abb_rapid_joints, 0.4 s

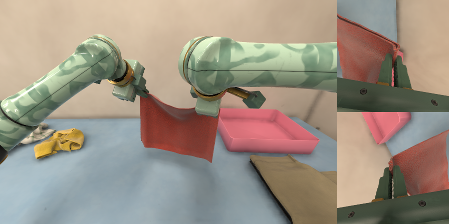R joints 129 24 -94 108 115 -131 58, 562 -132 349, 69 -34 -64, -58 26 -77, 5. L joints 98 26 -58 92 87 -97 -26, 659 84 346, 70 -30 -65, 59 -27 76, 6. Torso joints 257. Base. Head 0 28. Camera 192 0 520, 88 0 -47, 0 -100 0
T_ROB_R: MoveAbsJ [128.7,24.4,-93.8,107.7,114.7,-130.8,58.5], vmax, fine, tool0;
T_ROB_R: g_MoveTo 4.5;
T_ROB_L: MoveAbsJ [98.4,26.5,-58.4,92.2,87.2,-96.5,-26.1], vmax, fine, tool0;
T_ROB_L: g_MoveTo 5.6;
Set_torso [257.1];
Set_base [0.0,0.0,0.0];
Set_head [-0.1,28.0];

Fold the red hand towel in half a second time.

T_ROB_R: MoveAbsJ [128.7,24.4,-93.8,107.7,114.8,-130.8,58.4], vmax, fine, tool0;
T_ROB_R: g_MoveTo 2.1;
T_ROB_L: MoveAbsJ [98.4,26.5,-58.3,92.2,87.2,-96.5,-26.1], vmax, fine, tool0;
T_ROB_L: g_MoveTo 4.7;
